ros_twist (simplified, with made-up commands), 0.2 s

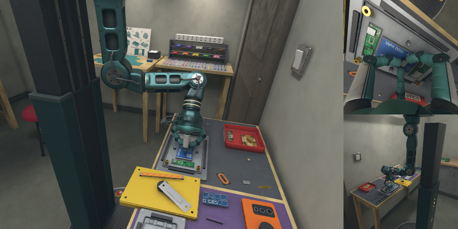R 326 -1 866, 0 0 -100, 0 100 0, 18, tips 0 -7 135, 19 11 136, -19 11 137. Base. Camera 360 -562 1305, -15 87 -48, 98 20 6

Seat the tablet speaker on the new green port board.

twist: {linear: {x: 0.000, y: 0.000, z: 0.000}, angular: {x: 0.00, y: 0.00, z: 0.00}}
gripper: {position: 0.002}
thumb: {thumb_x: 0.000, thumb_y: 0.012, thumb_z: -0.006}
index: {index_x: -0.010, index_y: -0.010, index_z: -0.010}
middle: {middle_x: 0.015, middle_y: -0.005, middle_z: -0.005}
cmd_vel: {linear: {x: 0.000, y: 0.000}, angular: {z: 0.00}}
